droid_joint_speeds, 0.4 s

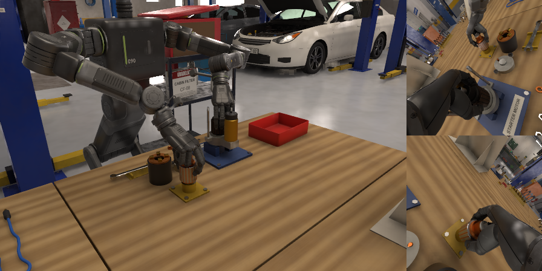R joints 94 43 -118 91 -122 37 -122, 568 -209 880, 0 0 -100, 98 22 0, 44, tips 16 17 124, 24 76 125, 7 77 125, -10 40 61, -21 39 55. L joints 69 37 -78 109 56 -61 29, 463 48 925, 0 0 -100, -72 69 0, 44, tips 15 -17 124, 24 -76 125, 6 -76 125, -10 -42 56, -22 -41 51. Torso joints 323. Base. Camera 1147 -740 1312, -64 66 -39, 72 69 -2

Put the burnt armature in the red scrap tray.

[0.04, 0.01, 0.01, 0.02, 0.03, 0.03, -0.02, 0.69, 0.000, 0.000, 0.000, 0.000, 0.000, 0.000, -0.001, -0.003, -0.001, 0.001, 0.002, -0.010, -0.001, 0.003, -0.006, 0.03, 0.00, 0.02, 0.02, 0.03, -0.03, 0.00, 0.69, 0.000, 0.000, 0.000, 0.000, 0.000, 0.000, 0.000, 0.000, 0.000, 0.000, 0.000, 0.000, 0.000, 0.000, 0.000, 0.000, 0.000, 0.000, 0.000]
